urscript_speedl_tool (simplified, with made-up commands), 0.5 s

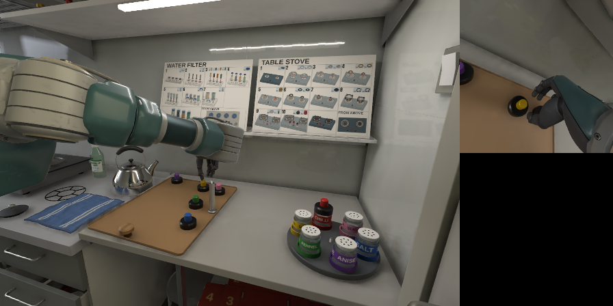R -106 365 942, 0 100 0, 55 0 83, 36, tips 15 21 125, 24 72 125, 6 72 125, -10 40 66, -21 39 59. Base. Camera 1303, 0 27 96, 100 0 0

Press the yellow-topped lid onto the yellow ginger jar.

speedl(in_tool([0.025, 0.000, 0.017, 0.00, 0.00, 0.00]), a=5)
rq_move(160)
set_thumb([0.000, 0.000, 0.000])
set_index([0.000, 0.000, 0.000])
set_middle([0.000, 0.000, 0.000])
set_ring([0.000, 0.000, 0.000])
set_little([0.000, 0.000, 0.000])
set_base([0.000, 0.000, 0.000])
